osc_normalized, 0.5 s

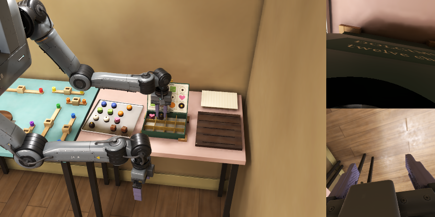R 575 -96 81, 0 0 -100, 0 -100 0, 94. L 535 381 45, 0 -1 -100, 100 9 -1, 27. Base. Camera 844 -916 1131, -18 76 -62, 97 23 0

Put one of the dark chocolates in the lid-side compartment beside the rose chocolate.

[0.000, 0.000, 0.000, 0.000, 0.000, 0.000, -1.00, 0.003, -0.001, -0.041, 0.000, 0.000, 0.000, 0.37, 0.000, 0.000, 0.000]
